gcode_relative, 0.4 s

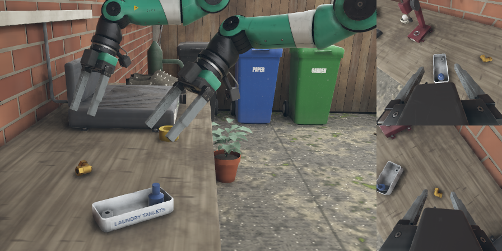R 457 -307 164, 42 20 -88, 42 -91 0, 60. L 349 -67 173, 71 7 -70, 10 -99 0, 80. Base. Camera 589 563 394, -41 -86 -31, -91 42 1

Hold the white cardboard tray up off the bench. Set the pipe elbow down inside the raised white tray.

T1 G91 G1 X0.0 Y0.0 Z-35.3
T2 G91 G1 X0.0 Y0.2 Z-35.3
